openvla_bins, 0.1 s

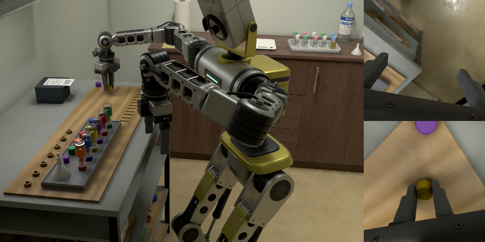R -320 -151 1871, -1 89 45, 56 -37 75, 24. L -67 47 1130, -1 90 45, 39 42 -82, 110. Base. Camera 1607, 1 -90 -45

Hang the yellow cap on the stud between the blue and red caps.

128 131 116 128 122 125 47 128 128 128 128 128 128 255 128 128 128
